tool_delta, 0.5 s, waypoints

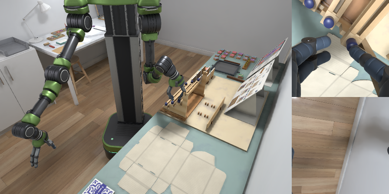R -596 923 667, -5 98 -18, -32 -19 -93, 126, tips 0 -75 146, 12 74 147, -12 74 147. L 166 738 938, 5 100 -4, 99 -5 -10, 25, tips 0 21 146, 12 -21 147, -12 -20 146. Base. Camera 914, -2 61 79, 100 3 0

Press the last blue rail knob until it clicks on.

R499500500500500500500 L500498498499499500501t500501500i500500500m500500500 B500500500
